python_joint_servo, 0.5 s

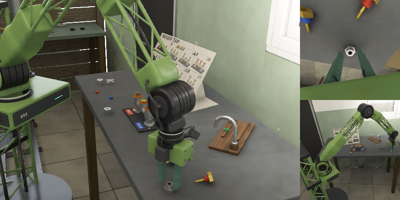R joints 16 46 93 0 41 -93, 889 -239 21, 0 0 -100, 98 -22 0, 38. Torso joints 563. Base. Camera 1212 -977 616, -42 81 -40, 89 46 0
arm.servo_j([0.281, 0.801, 1.631, -0.001, 0.709, -1.632])
arm.gripper.move(0.038)
torso.move(0.563)
base.move(0.000, 0.000, 0.000)

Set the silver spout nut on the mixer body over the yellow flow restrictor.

arm.servo_j([0.280, 0.820, 1.638, -0.001, 0.683, -1.632])
